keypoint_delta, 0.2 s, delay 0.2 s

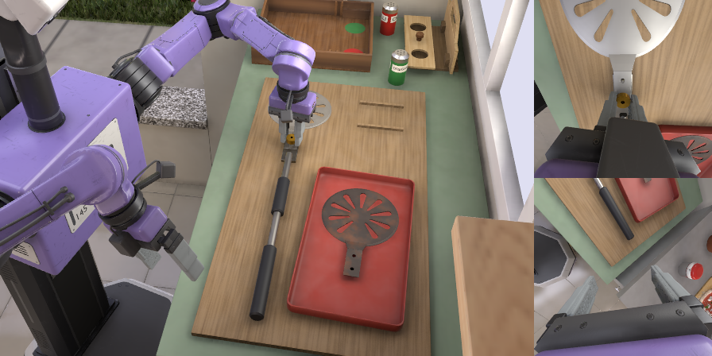R -158 784 589, 42 90 -7, 76 -40 -51, 94. L 50 926 1057, 0 100 0, 94 0 -35, 24. Camera 969, -1 71 71, 100 1 0

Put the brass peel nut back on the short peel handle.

R500500500 L500500500464500496536500504
